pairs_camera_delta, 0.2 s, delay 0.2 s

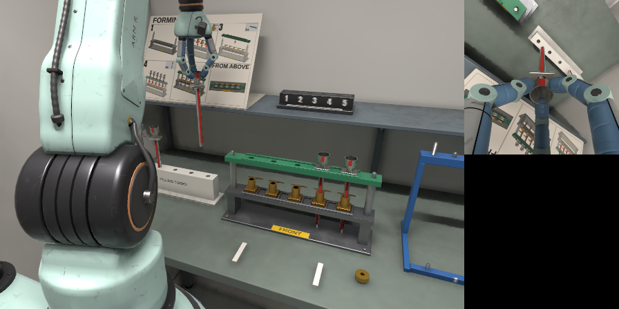R -95 -217 839, 3 90 44, -99 -5 16, 21, tips 0 -18 146, 16 9 145, -16 10 146. Base. Camera 558, -3 -91 -42

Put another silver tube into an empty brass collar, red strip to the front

position x=+93 y=-8 z=-61 rotation rx=-0.1 ry=+14.6 rz=+6.8 grip=-15 thumb thumb_x=+0 thumb_y=+25 thumb_z=-14 index index_x=-30 index_y=-17 index_z=-22 middle middle_x=+30 middle_y=-20 middle_z=-23
